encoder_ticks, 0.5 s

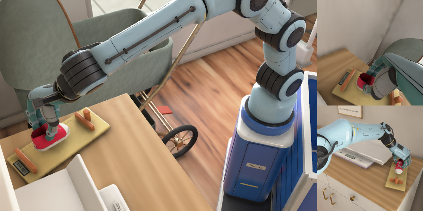R joints -48 20 18 68 -39 58 97, 859 522 89, 12 22 -97, 88 -47 0, 28, tips 18 31 147, 25 77 149, 5 78 149, -15 76 145, -33 75 130. Camera 421 997 761, 19 -68 -71, -96 -27 0
1504,2271,2251,2819,1601,2703,3153,28,18,31,147,25,77,149,5,78,149,-15,76,145,-33,75,130

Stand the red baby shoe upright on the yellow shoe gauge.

1505,2268,2265,2832,1593,2676,3161,13,17,44,144,25,70,147,5,74,147,-14,73,144,-33,75,130
